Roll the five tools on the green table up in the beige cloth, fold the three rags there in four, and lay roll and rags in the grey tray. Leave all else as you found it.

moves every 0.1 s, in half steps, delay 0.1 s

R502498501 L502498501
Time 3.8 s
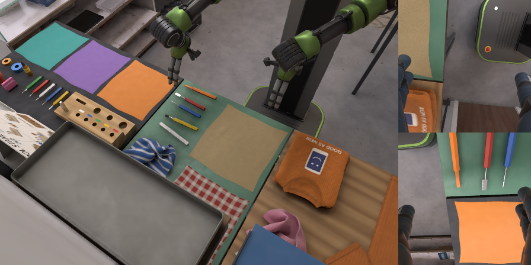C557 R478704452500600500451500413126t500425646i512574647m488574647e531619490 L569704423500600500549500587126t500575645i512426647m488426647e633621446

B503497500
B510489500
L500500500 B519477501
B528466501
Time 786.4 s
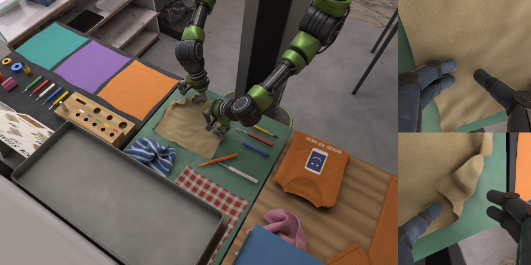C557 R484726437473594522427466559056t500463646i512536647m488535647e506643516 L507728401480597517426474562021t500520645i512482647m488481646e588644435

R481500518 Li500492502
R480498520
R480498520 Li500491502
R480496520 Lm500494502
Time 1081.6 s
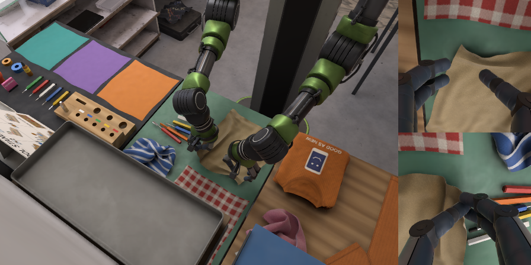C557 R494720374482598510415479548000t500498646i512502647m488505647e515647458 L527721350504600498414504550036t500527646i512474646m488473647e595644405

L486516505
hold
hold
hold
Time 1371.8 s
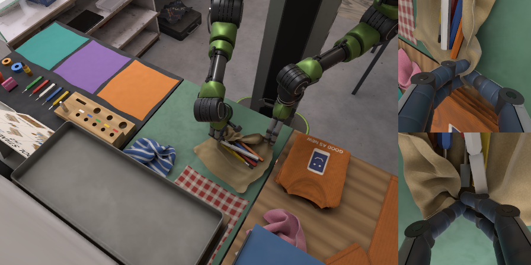C557 R512729391498600498439497421000t500493646i512503647m488504648e519647459 L556720380470577443536564568000t500506646i512497648m488494648e639649444

hold
hold
hold
hold
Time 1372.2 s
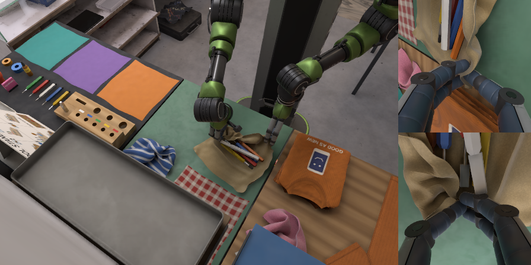C557 R512729391498600498439497421000t500494646i512502647m488504648e519647459 L556720380470577443536564568000t500506646i512497648m488494648e639649444

hold
hold
hold
hold
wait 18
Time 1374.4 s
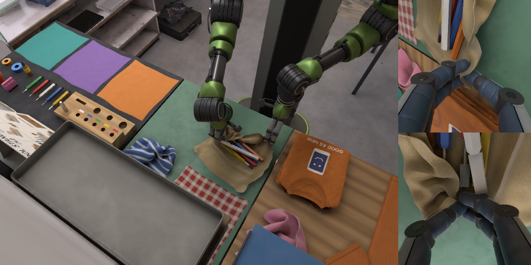C557 R512729391498600498439497421000t500494646i512502647m488504648e519647459 L556720380470577443536564568000t500506646i512497648m488494648e639649444

hold
hold
hold
hold
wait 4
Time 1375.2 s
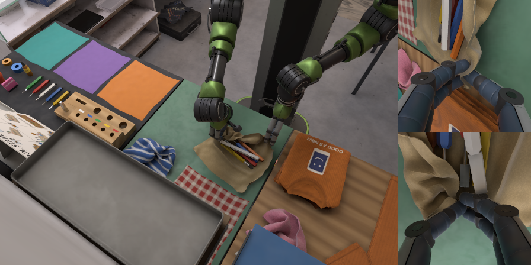C557 R512729391498600498439497421000t500494646i512502647m488504648e519647459 L556720380470577443536564568000t500506646i512497648m488494648e639649444

hold
hold
hold
hold
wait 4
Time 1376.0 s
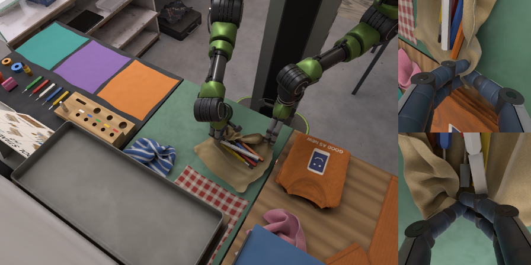C557 R512729391498600498439497421000t500494646i512502647m488504648e519647459 L556720380470577443536564568000t500506646i512497648m488494648e639649444

hold
hold
hold
R501498506498502499500
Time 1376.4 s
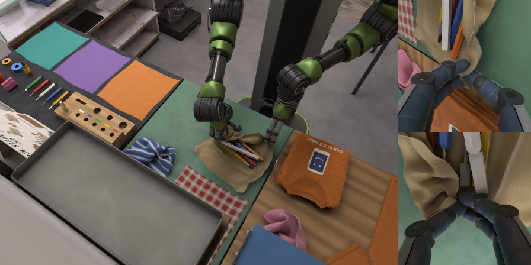C557 R512729391498600498439497421000t500494646i512502647m488504648e519647459 L556720380470577443536564568000t500506646i512497648m488494648e639649444

R501494508497504500500
R500492510496506502500
R498490509495506504500
R500488507495504504500
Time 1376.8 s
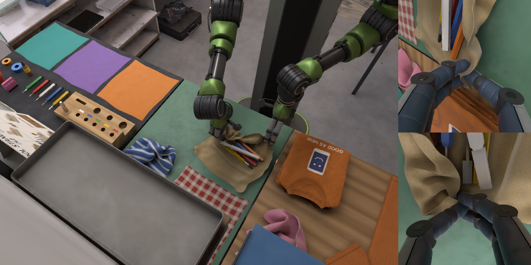C557 R512728392497600496437495422000t500496645i512501647m488501647e519648462 L556720380470577443536564568000t500506646i512497648m488494648e639649444

R500488507495504504500
R500488507494504505500
R500488507494504505500
R501488506494504505500
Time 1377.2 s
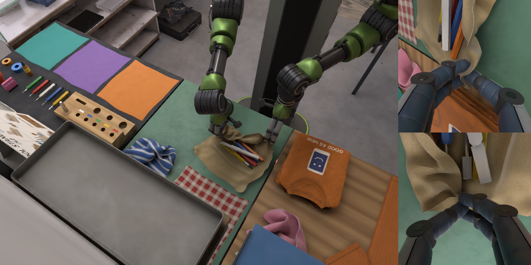C557 R512726393494600493436491424000t500496645i512501647m488501647e520649466 L556720380470577443536564568000t500506646i512497648m488494648e639649444

R501488506495504504500
R500490503
Rt500498501i500503500m500503500
hold
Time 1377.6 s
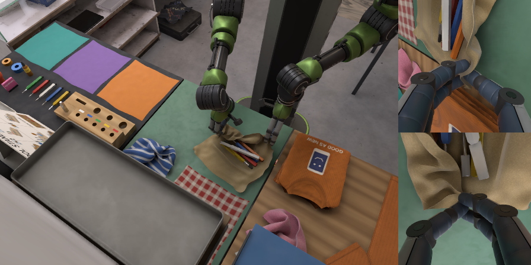C557 R512725393492599491434488425000t500496645i512501647m488501647e520650468 L556720380470577443536564568000t500506646i512497648m488494648e639649444

Rt500498500i500503500m500503500
hold
Rt500501499i500500499m500499499
Rt500502499i500499499
Rt500503499i500498499m500498499
Rm500498499
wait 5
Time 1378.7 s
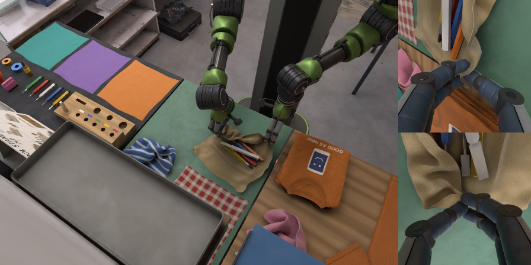C557 R512725393493599491434488425000t500496645i512504646m488504647e520650468 L556720380470577443536564568000t500506646i512497648m488494648e639649444

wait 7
R500494503493488502500t500501500i500499500m500499500
R499488504488476503500t500493501i500507501m500507501
R500484507485466504500t500483501i500516501m500516501
R500484507486464502500t500479500i500520500m500519500
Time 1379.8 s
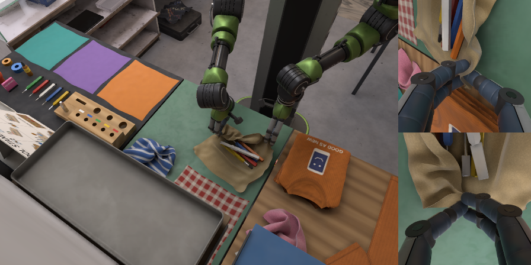C557 R512723393492599486441484421000t500493645i512506647m488506647e521650472 L556720380470577443536564568000t500506646i512497648m488494648e639649444

R500486507489464502500m500516500
R499486504489464502500m500509499
R499486504489464502500t500497500i500504500
R499488504489464502500
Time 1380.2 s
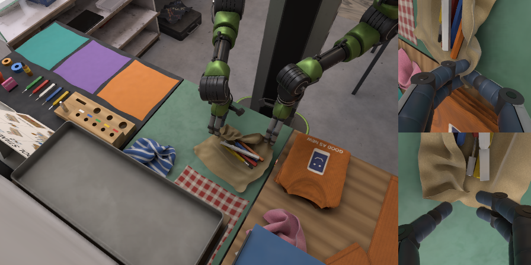C557 R512721394496597478460478411032t500474645i512524647m488524647e522651476 L556720380470577443536564568000t500506646i512497648m488494648e639649444

R499490504490464503500m500501500
R499492504493464502500
R499494504494464501500
R499494502497464498500
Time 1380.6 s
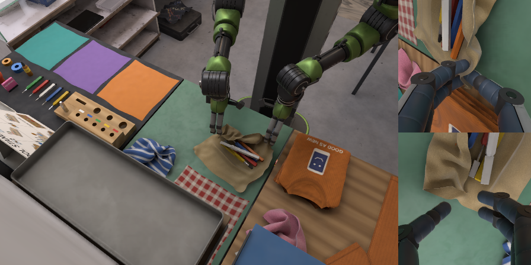C557 R511719395500596472480472406033t500474645i512524647m488525646e522651478 L556720380470577443536564568000t500506646i512497648m488494648e639649444

R499496502497464498500
R499498502496464499500
R500498503494462501500
R500500503493462500500
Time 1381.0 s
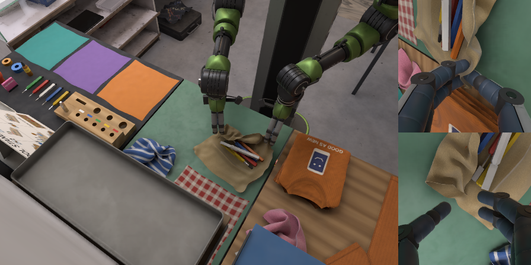C557 R511719394508595470501470405033t500474645i512525647m488525646e523651479 L556720380470577443536564568000t500506646i512497648m488494648e639649444

R500500503493462500500
R500500503493464500500
R502500501491464498500
R502500501490464500500
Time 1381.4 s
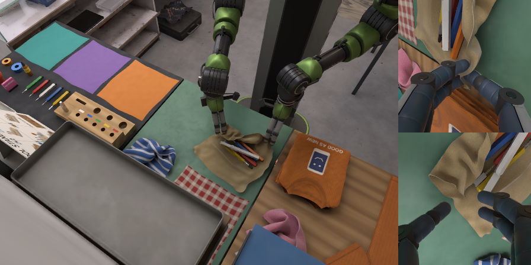C557 R511719395515594469522466408033t500474645i512525647m488525646e523651480 L556720380470577443536564568000t500506646i512497648m488494648e639649444

R502500501488464499500
R502500501487464500500
R502500501487464500500
R502500501486464502500
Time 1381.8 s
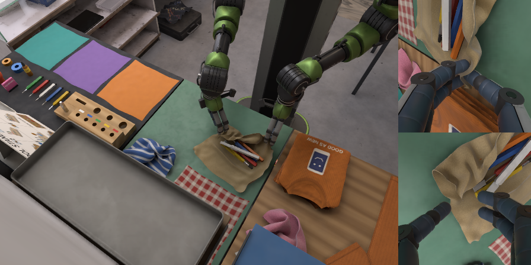C557 R512719394522592467538461416034t500474645i512525647m488525646e523651482 L556720380470577443536564568000t500506646i512497648m488494648e639649444

R502500501486464502500
R502502501486464502500
R502502501486462502500
R502502501486462502500
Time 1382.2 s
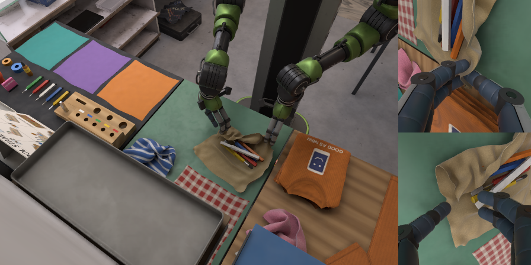C557 R512719394530589466558455432034t500474645i512525647m488525646e524651486 L556720380470577443536564568000t500506646i512497648m488494648e639649444

R503502500486464502500
R503502500487466500500
R503502500492476501500
hold
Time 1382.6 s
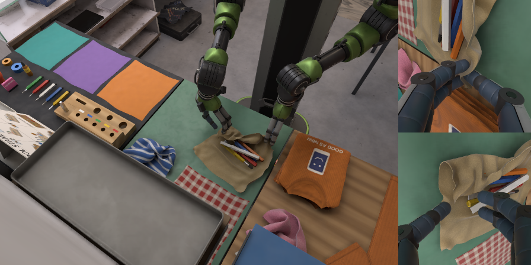C557 R512720394537587466571450450034t500474645i512525647m488525646e524651487 L556720380470577443536564568000t500506646i512497648m488494648e639649444

hold
hold
hold
hold
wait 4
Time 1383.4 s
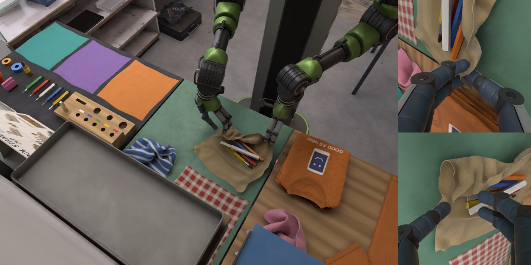C557 R513720394537586466573450453034t500474645i512525647m488525646e524651488 L556720380470577443536564568000t500506646i512497648m488494648e639649444

hold
hold
hold
hold
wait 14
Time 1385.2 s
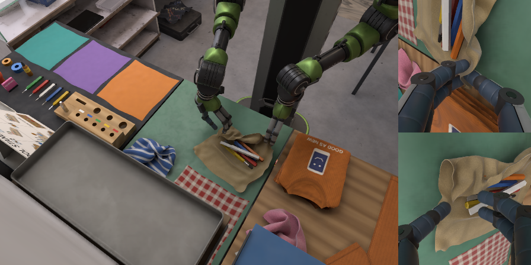C557 R513720394537586466573450453034t500474645i512525647m488525646e524651488 L556720380470577443536564568000t500506646i512497648m488494648e639649444

hold
hold
hold
hold
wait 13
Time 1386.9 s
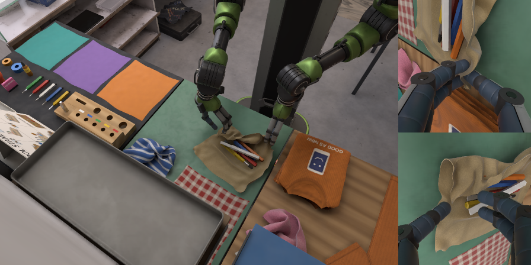C557 R513720394537586466573450453034t500474645i512525647m488525646e524651488 L556720380470577443536564568000t500506646i512497648m488494648e639649444

hold
hold
hold
hold
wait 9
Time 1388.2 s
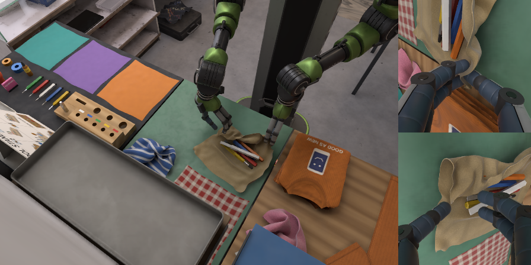C557 R513720394537586466573450453034t500474645i512525647m488525646e524651488 L556720380470577443536564568000t500506646i512497648m488494648e639649444

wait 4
R512506504
R522514507
R527520508
R522520507
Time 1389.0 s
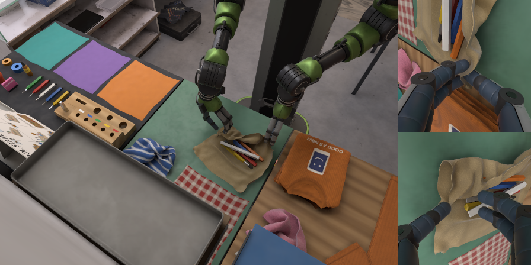C557 R514721394537586466573450453034t500474645i512525647m488525646e524651488 L556720380470577443536564568000t500506646i512497648m488494648e639649444

R515518504
R509518502
R503516500
R503512500
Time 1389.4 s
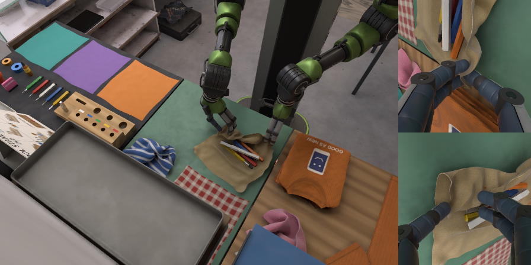C557 R517725395537587466573450453034t500474645i512525647m488525646e524651489 L556720380470577443536564568000t500506646i512497648m488494648e639649444

R504506498
R507502498
R508500496
R511498496
